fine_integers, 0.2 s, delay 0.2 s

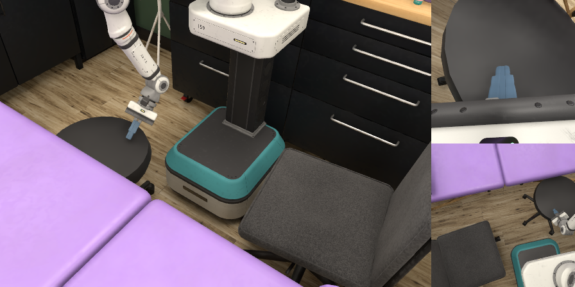R 451 -162 543, 73 -4 -68, 36 -83 43, 0. Camera 1186 685 1562, -61 -39 -69, -57 82 4
45132,-16164,54307,25531,7551,10903,0

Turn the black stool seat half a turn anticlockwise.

43019,-23435,53990,25633,5170,10281,12
